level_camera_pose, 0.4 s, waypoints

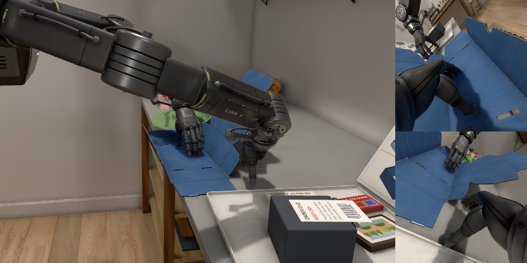R 130 356 877, -1 100 9, -5 -9 99, 81, tips 12 -10 103, 18 89 104, 3 90 106, -11 90 102, -24 88 86. L -26 377 1099, 2 100 -2, -37 3 93, 81, tips 14 8 102, 18 -90 104, 3 -90 105, -11 -90 102, -24 -88 86. Base. Camera 390, 1 28 96, 100 -3 0
R533589469499600509495491599081t500500500i500500500m500500500r500500500l500500500 L493594525502600498463503593081t500500500i500500500m500500500r500500500l500500500 B500500500

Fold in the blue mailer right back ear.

R519591471500600509494491599081t500501501i500499500 L493597525502600497463504593081t498498500r500501500l501500500
